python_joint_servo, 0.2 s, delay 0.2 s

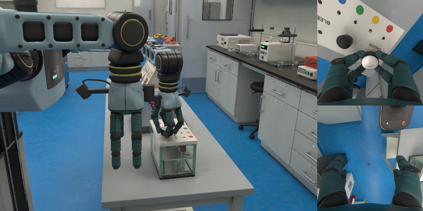R joints 22 109 -15 124 -71 87 117, 350 -383 279, 0 0 -100, 0 100 0, 112, tips 19 -66 131, 19 66 131, -19 66 131, -19 -66 131. L joints 89 6 -95 79 91 -85 -163, 461 -44 162, -1 0 -100, 55 -83 -1, 20, tips 19 18 130, 19 -18 130, -19 -17 130, -19 16 130. Torso joints 730. Base. Camera 375 -918 540, 6 95 -32, 100 -7 0
right.servo_j([0.390, 1.900, -0.253, 2.160, -1.232, 1.527, 2.048])
right.gripper.move(0.112)
right.move_thumb(0.019, -0.066, 0.131)
right.move_index(0.019, 0.066, 0.131)
right.move_middle(-0.019, 0.066, 0.131)
right.move_ring(-0.019, -0.066, 0.131)
left.servo_j([1.559, 0.112, -1.663, 1.384, 1.588, -1.481, -2.852])
left.gripper.move(0.020)
left.move_thumb(0.019, 0.018, 0.130)
left.move_index(0.019, -0.018, 0.130)
left.move_middle(-0.019, -0.017, 0.130)
left.move_ring(-0.019, 0.016, 0.130)
torso.move(0.730)
base.move(0.000, 0.000, 0.000)

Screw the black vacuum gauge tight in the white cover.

left.servo_j([1.560, 0.110, -1.663, 1.381, 1.588, -1.483, -2.863])
left.gripper.move(0.028)
left.move_thumb(0.019, 0.022, 0.130)
left.move_index(0.019, -0.023, 0.130)
left.move_middle(-0.019, -0.022, 0.131)
left.move_ring(-0.019, 0.021, 0.131)
